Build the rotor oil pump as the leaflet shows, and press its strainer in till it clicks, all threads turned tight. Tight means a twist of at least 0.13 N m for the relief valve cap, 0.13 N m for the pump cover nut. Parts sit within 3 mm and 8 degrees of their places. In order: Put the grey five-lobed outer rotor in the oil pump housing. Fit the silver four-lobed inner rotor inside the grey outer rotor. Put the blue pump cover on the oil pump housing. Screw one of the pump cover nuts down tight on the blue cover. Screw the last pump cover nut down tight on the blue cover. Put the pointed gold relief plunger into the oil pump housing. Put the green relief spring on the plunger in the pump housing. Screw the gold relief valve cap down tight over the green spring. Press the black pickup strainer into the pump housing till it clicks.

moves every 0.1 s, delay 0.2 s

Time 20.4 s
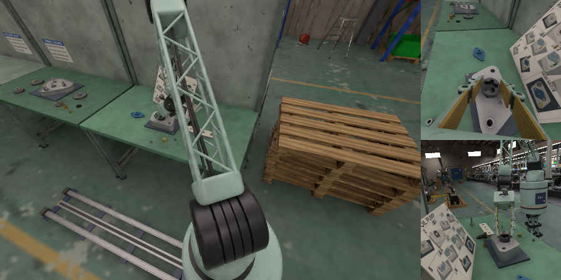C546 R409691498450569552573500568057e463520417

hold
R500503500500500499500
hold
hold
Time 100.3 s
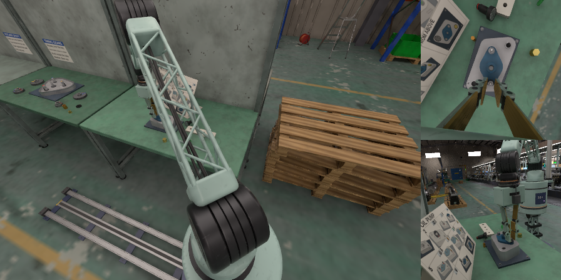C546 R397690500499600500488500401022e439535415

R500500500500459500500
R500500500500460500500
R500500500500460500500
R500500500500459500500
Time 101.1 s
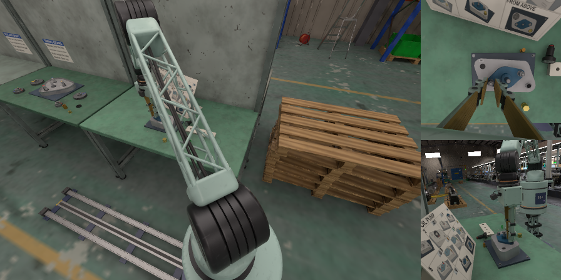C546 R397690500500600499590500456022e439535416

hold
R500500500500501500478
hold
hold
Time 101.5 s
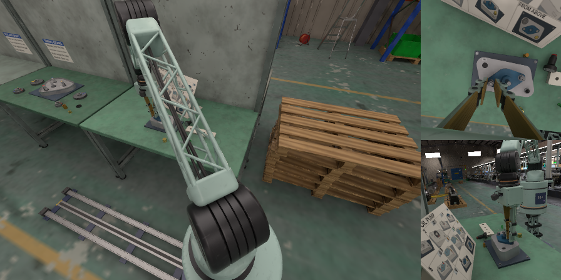C546 R397690500500600499593500463022e439535415

hold
hold
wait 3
R500500500500517500500
R500500500500534500500
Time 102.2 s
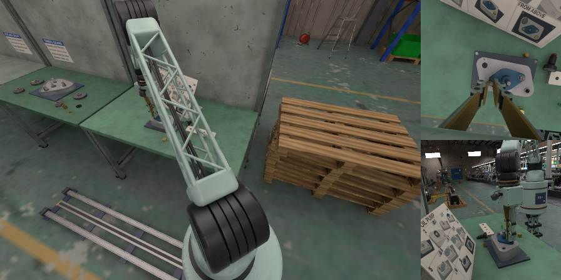C546 R397690500500600499593500463014e439535415

R500500500500540500500
R500500500500541500500
R500500500500541500500
R500500500500540500500
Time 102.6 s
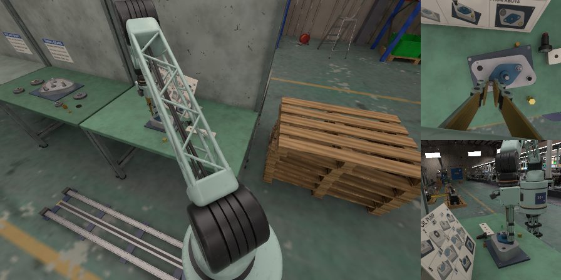C546 R397690500500600499570500429014e439535415

R500500500500540500500
R500500500500540500500
R500500500500540500500
R500500500500541500500
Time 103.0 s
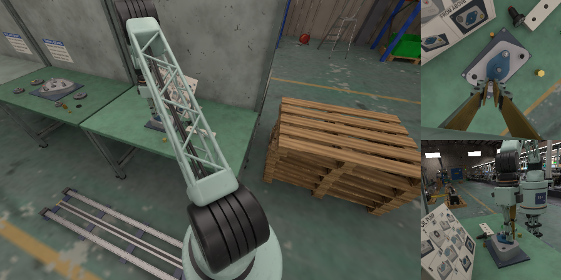C546 R397690500500600500515500401014e439535415

R500500500500541500500
R500500500500540500500
R500500500500540500500
R500500500500540500500
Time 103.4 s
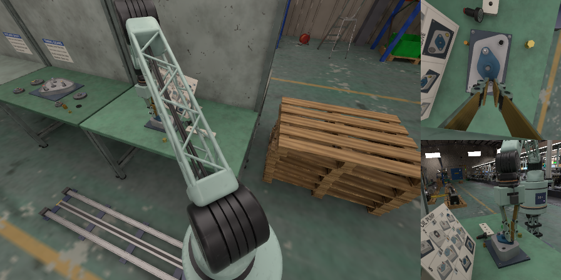C546 R397690500499600500455500411014e439534415

R500500500500541500500
R500500500500541500500
R500500500500540500500
R500500500500540500500
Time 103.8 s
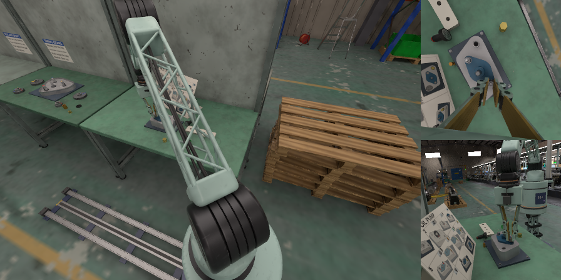C546 R397690500500600501411500454014e439534415

R500500500500541500500
R500500500500541500500
R500500500500540500500
R500500500500540500500
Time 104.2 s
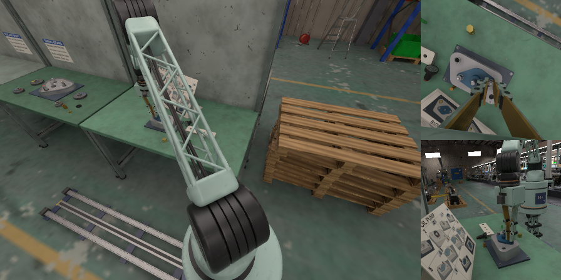C546 R397690500500600501402500522014e439534415

R500500500500540500500
R500500500500541500500
R500500500500541500500
R500500500500540500500
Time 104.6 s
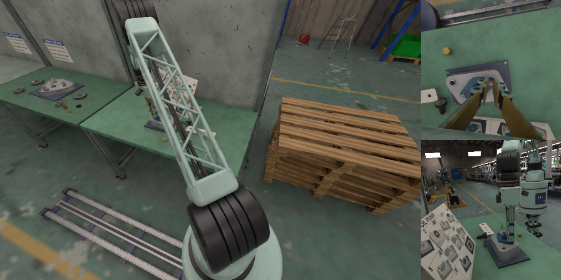C546 R397690500501600501428500569014e439535415

R500500500500540500500
R500500500500541500500
R500500500500541500500
R500500500500540500500
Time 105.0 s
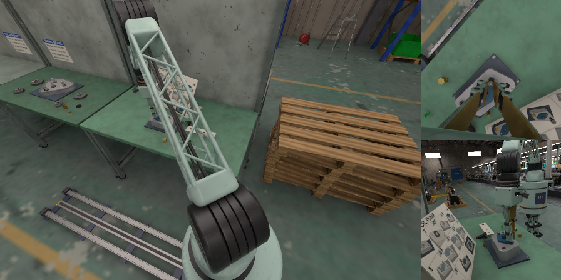C546 R397690500501600500489500599014e439535415

R500500500501540500500
R500500500501541500500
R500500500500541500500
R500500500500532500510
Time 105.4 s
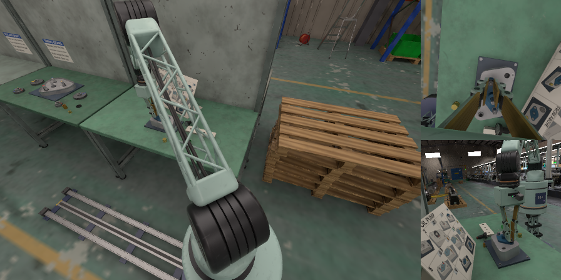C546 R397690500501600500542500591014e439535415

R500500500500516500508
hold
hold
R500500500500492500500
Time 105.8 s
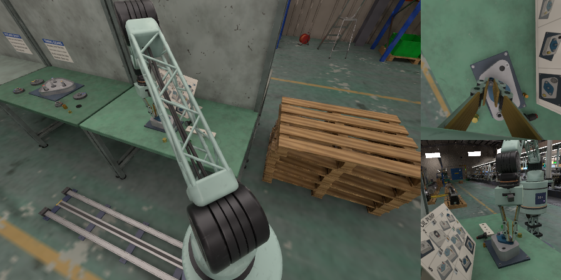C546 R397690500501600499578500562017e439535416

R500500500500476500500
R500500500500463500500
R500500500500459500500
R500500500500459500500
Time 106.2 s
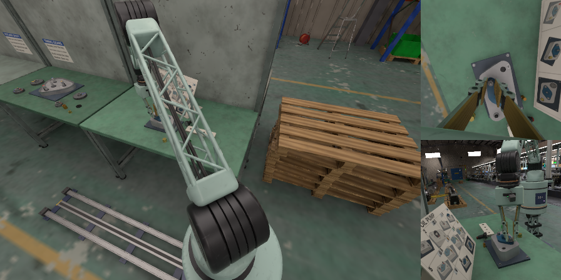C546 R397690500501600499567500574022e439535415

R500500500500459500500
R500500500500460500500
R500501500500460500500
R500500500500460500500
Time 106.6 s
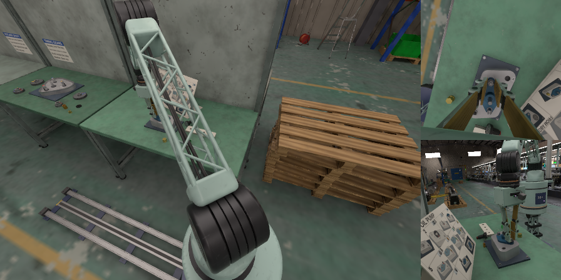C546 R397690500501600500503500600022e439535415

R500500500500459500500
R500500500500459500500
R500500500500460500500
R500500500500460500500
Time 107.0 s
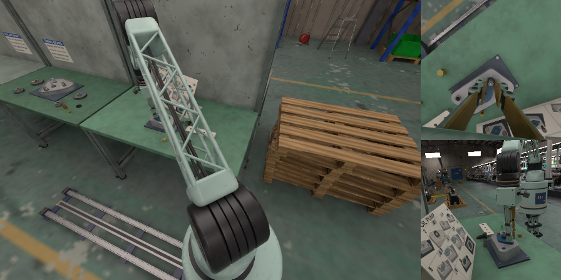C546 R397690500501600500451500587022e439535415

R500500500500459500500
R500500500500459500500
R500499500500460500500
R500499500500460500500
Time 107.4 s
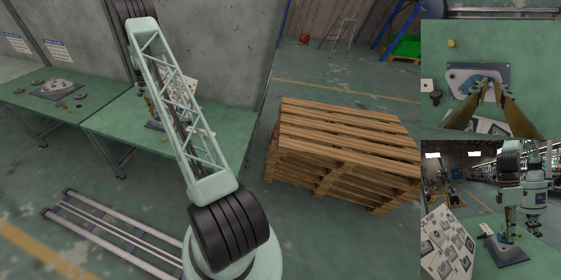C546 R397690500500600501409500542022e439534415

R500500500500460500500
R500500500500460500500
R500500500500459500500
R500500500500459500500
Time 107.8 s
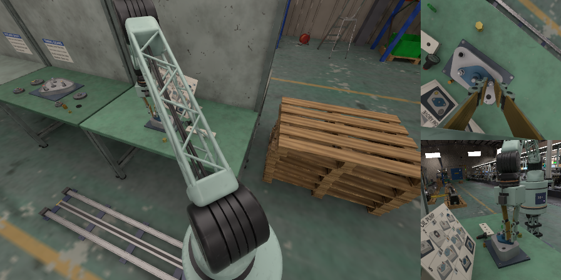C546 R397690500500600501404500473022e439534415

R500500500500460500500
R500500500500460500500
R500500500500459500500
R500500500500459500500
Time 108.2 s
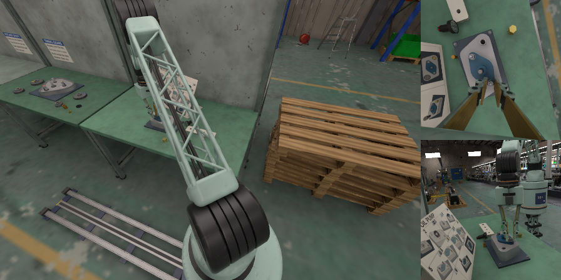C546 R397690500499600501431500427022e439534415

R500500500500460500500
R500500500500460500500
R500500500500460500500
R500500500500459500500
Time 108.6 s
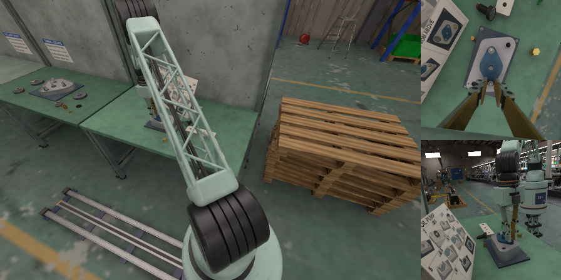C546 R397690500499600500494500400022e440534415

R500501500500459500500
R500501500500460500500
R500500500500460500500
R500500500500459500500
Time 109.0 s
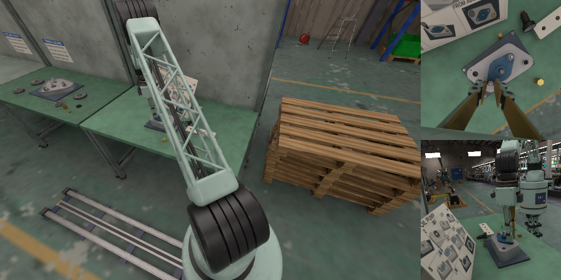C546 R397690500499600499547500412022e439535416

R500500500500460500500
R500500500500474500500
R500500500501490500500
hold
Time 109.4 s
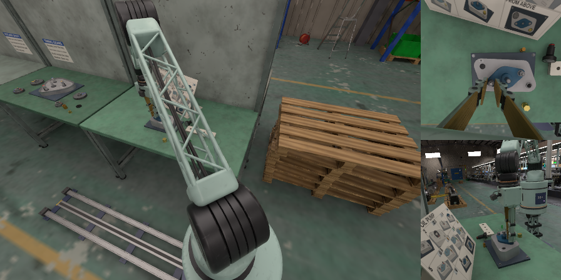C546 R397690500500600499590500456022e439535416

R500500500500501500478
hold
hold
hold
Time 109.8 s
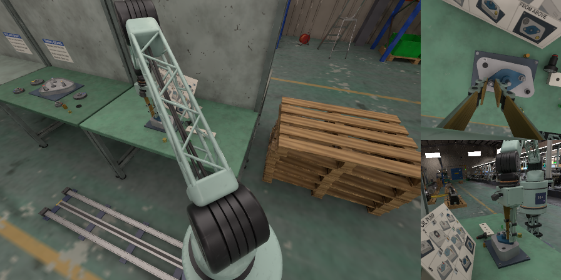C546 R397690500500600500593500464022e439535415

R500500500
hold
hold
hold
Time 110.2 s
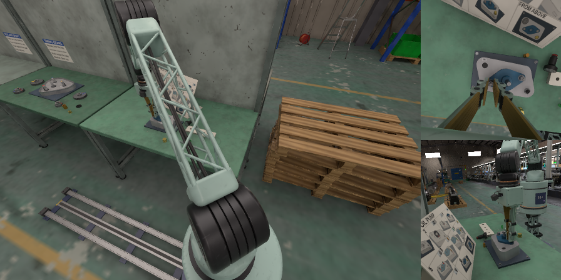C546 R397690500500600499593500464014e439535416

R500500500500517500500
R500500500500535500500
R500500500500541500500
R500500500500540500500
R500500500500540500500
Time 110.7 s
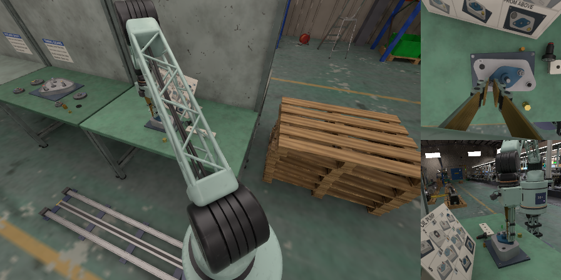C546 R397690500500600500580500441014e439535416

R500500500500540500500
R500500500500541500500
R500500500500541500500
R500500500500540500500
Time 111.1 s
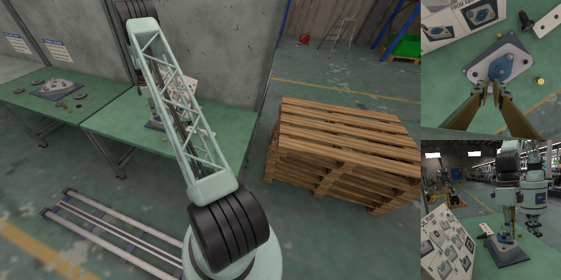C546 R397690500500600500531500405014e439535415

R500500500500540500500
R500500500500541500500
R500500500500541500500
R500500500500541500500
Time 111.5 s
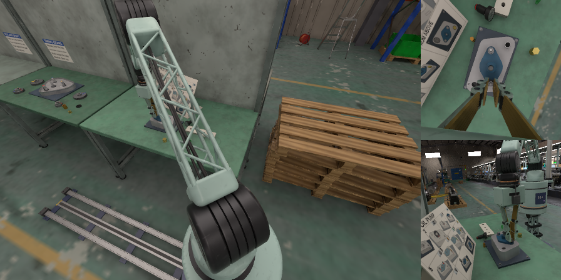C546 R397690500500600500470500405014e439535415

R500500500500540500500
R500500500500540500500
R500500500500541500500
R500500500500541500500
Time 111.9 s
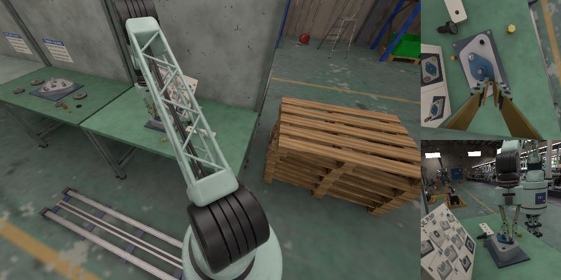C546 R397690500500600500420500440014e439535415

R500500500500540500500
R500500500500540500500
R500500500500541500500
R500500500500541500500
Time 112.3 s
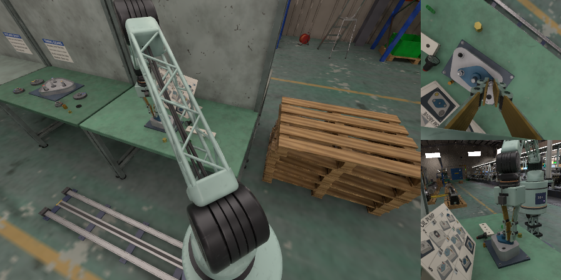C546 R397690500500600501400500498014e439535415

R500500500500540500500
R500500500500540500500
R500500500500541500500
R500500500500541500500
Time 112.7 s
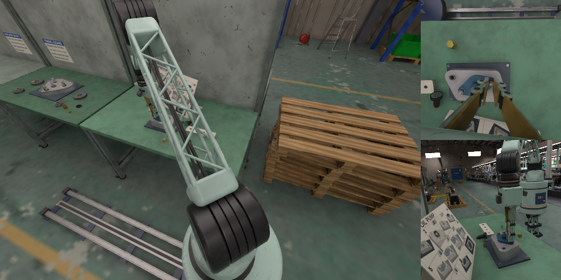C546 R397690500500600500418500557014e439535415

R500500500500540500500
R500500500500540500500
R500500500500541500500
R500500500500541500500
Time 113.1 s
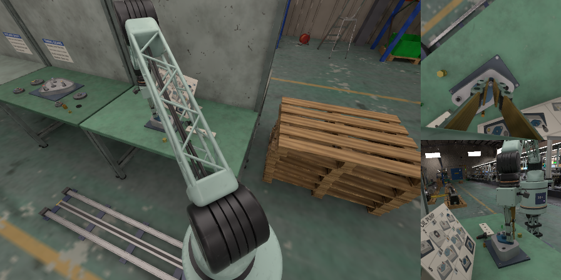C546 R397690500501600500467500594014e439535415

R500500500500540500500
R500500500500540500500
R500500500500541500500
R500500500500541500500
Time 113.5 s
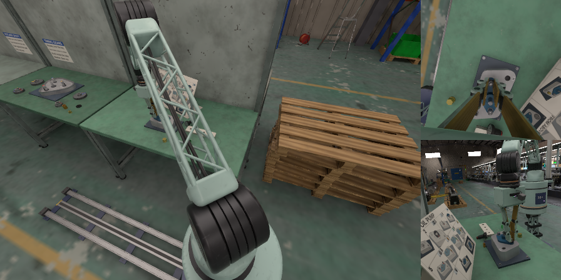C546 R397690500501600500528500596014e439535415

R500500500500532500510
R500500500500516500508
hold
hold
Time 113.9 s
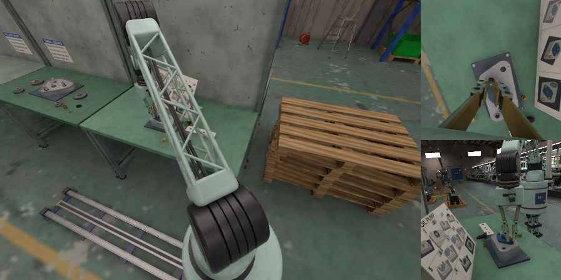C546 R397691500501600499576500565014e439536416

hold
hold
R500500500500492500500
R500500500500476500500
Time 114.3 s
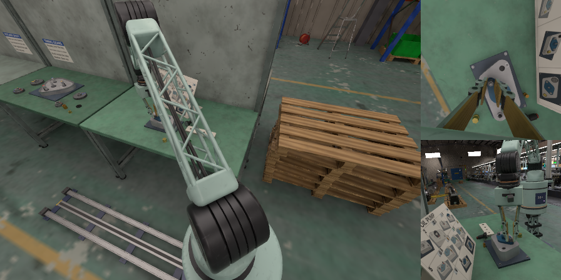C546 R397690500501600499578500562022e439536416

R500500500500464500500
R500500500500460500500
R500500500500459500500
R500500500500459500500
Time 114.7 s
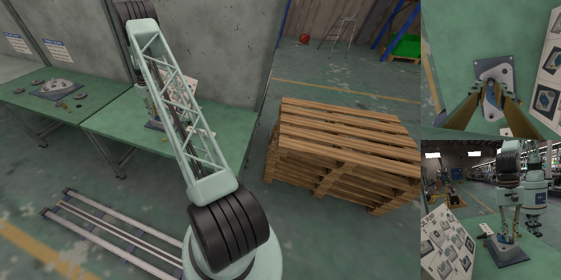C546 R397690500501600499555500584022e439536416

R500500500500459500500
R500500500500459500500
R500500500500460500500
R500500500500460500500
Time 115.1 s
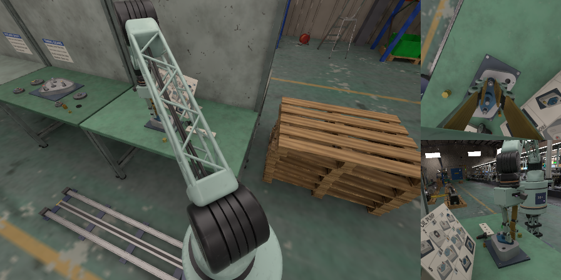C546 R397690500501600500487500599022e439535415

R500500500500460500500
R500500500500460500500
R500500500500460500500
R500500500500459500500
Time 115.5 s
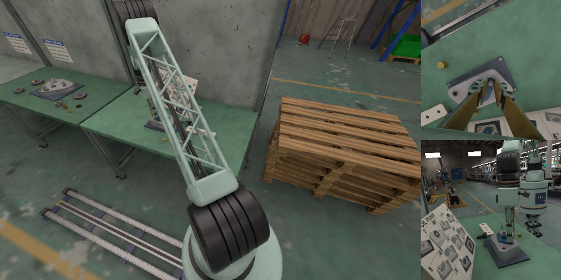C546 R397691500501600500438500578022e439535415

R500500500500459500500
R500500500500460500500
R500500500500460500500
R500500500500459500500
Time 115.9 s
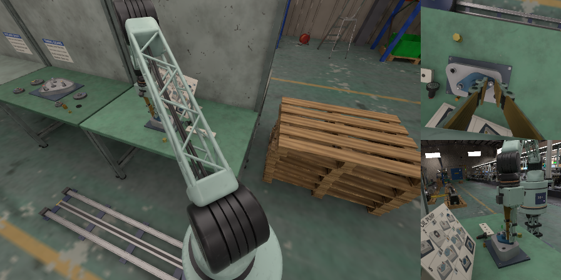C546 R397691500500600501402500520022e439535415

R500500500500459500500
R500500500500460500500
R500500500500460500500
R500500500500460500500
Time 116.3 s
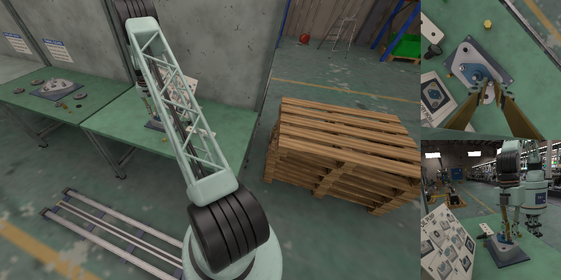C546 R397691500500600501406500466022e439534415

R500500500500460500500
R500500500500459500500
R500500500500459500500
R500500500500460500500
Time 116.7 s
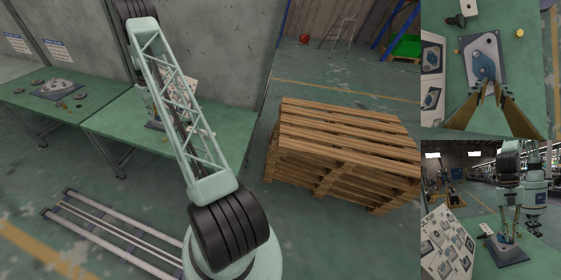C546 R397691500499600500443500418022e439535415

R500500500500460500500
R500500500500459500500
R500500500500459500500
R500500500500460500500
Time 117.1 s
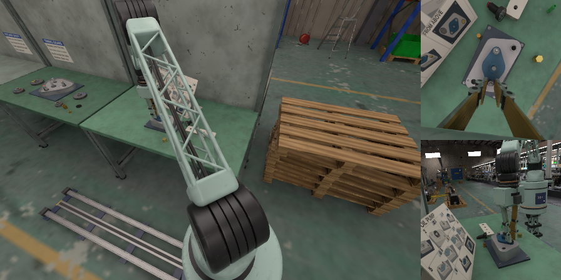C546 R397691500499600500502500400022e439535416

R500500500500460500500
R500500500500460500500
R500500500500459500500
R501500500500460500500
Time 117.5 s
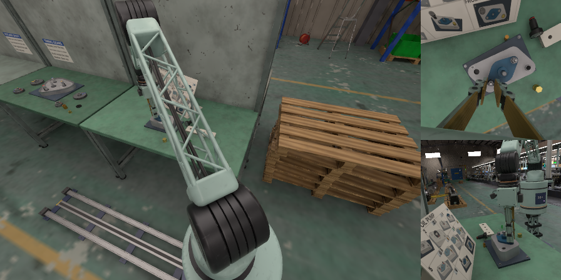C546 R397690500499600499560500420022e439535416

R501500500500474500500
R500500500500490500500
hold
R500501500500501500478
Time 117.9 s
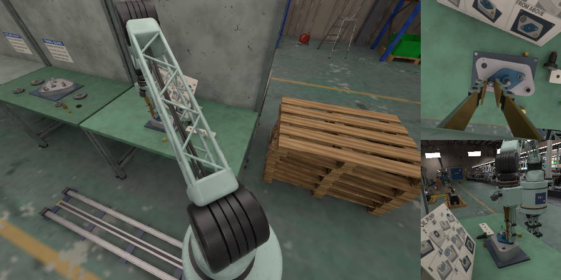C546 R397690500500600499593500462022e439535416

hold
R500500500
hold
hold
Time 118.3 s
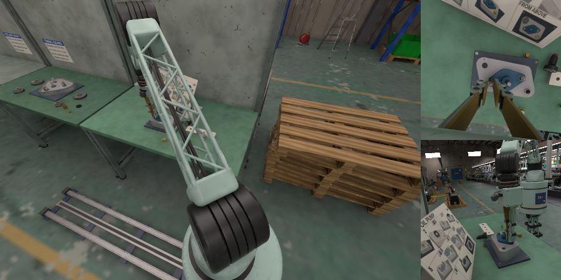C546 R397691500500600499593500463014e439536416

hold
R500500500500517500500
R500500500500534500500
R500500500500540500500
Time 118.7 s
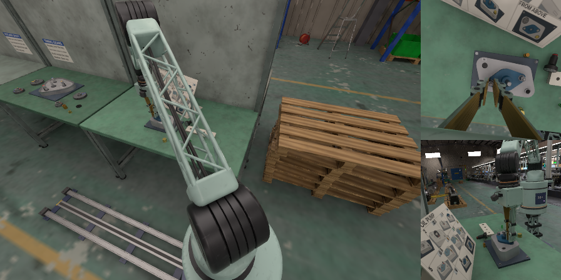C546 R397691500500600499592500460014e439536416

R500500500500541500500
R500500500500541500500
R500500500500540500500
R500500500500540500500
